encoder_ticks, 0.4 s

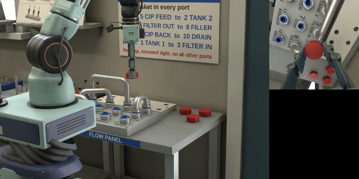R joints 24 28 37 102 -20 56 -105, 507 41 188, 0 0 -100, 81 59 0, 45. Torso joints 357. Base. Camera -890 -911 527, 81 54 -24, 55 -83 -2
2319,2367,2469,3214,1820,2687,857,45,357,0,0,2048

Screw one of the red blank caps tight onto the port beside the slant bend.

2298,2357,2588,3293,1771,2665,596,35,357,0,0,2048
